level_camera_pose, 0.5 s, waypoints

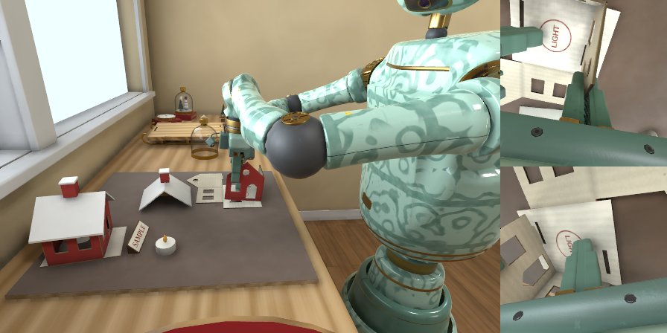R -20 356 730, 4 86 -50, -9 50 86, 0. L -29 295 655, -6 100 0, 12 0 -99, 3. Base. Camera 382, 1 38 93, 100 -3 0
R495589433504586450491550586000 L493574414494600500512500401003 B500500500

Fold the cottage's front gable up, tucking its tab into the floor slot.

R495590433505587450491550586000 L491576414493600500510500401004
